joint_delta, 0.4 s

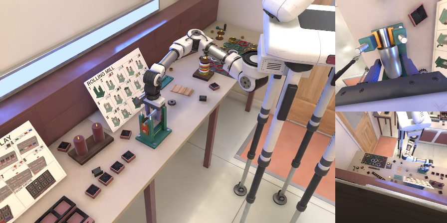R joints 38 99 -92 112 -82 84 5, 680 139 138, 0 0 -100, 93 -38 0, 54. Torso joints 632. Base. Camera 380 1172 1110, 16 -73 -66, -98 -22 0

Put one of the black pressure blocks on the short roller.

R497551570470573553484489 B500500500
